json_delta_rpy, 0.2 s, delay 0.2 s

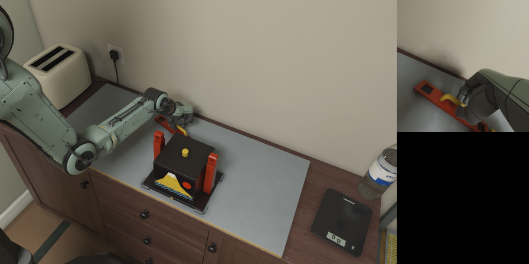R 648 -95 866, 3 -1 -100, 95 -32 4, 14, tips 19 39 148, 31 72 150, 8 73 149, -14 49 80. Base. Camera -177 -501 1798, 64 25 -72, 42 -90 7

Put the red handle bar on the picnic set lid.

{"arm": {"grip": 0.06, "thumb": {"thumb_x": 0.0, "thumb_y": -2.5, "thumb_z": 0.1}, "index": {"index_x": -0.4, "index_y": 0.1, "index_z": 0.2}, "middle": {"middle_x": 0.1, "middle_y": -2.4, "middle_z": 0.0}}}
